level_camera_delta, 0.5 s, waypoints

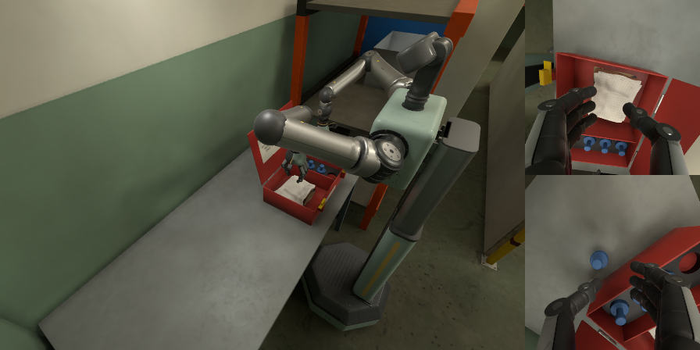R 329 867 1173, 3 100 1, 37 0 -93, 39, tips 0 -24 145, 23 34 146, 0 33 147, -23 34 146. L 139 781 831, 0 100 0, -89 -1 45, 39, tips 0 24 145, 23 -31 147, 0 -33 146, -23 -30 146. Base. Camera 1016, -1 69 73, 100 1 0

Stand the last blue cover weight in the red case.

R489524530502455496501t500500500i500500500m500500500r500500500 L500500500t500499500i500501500m500500500r500499500 B500500500
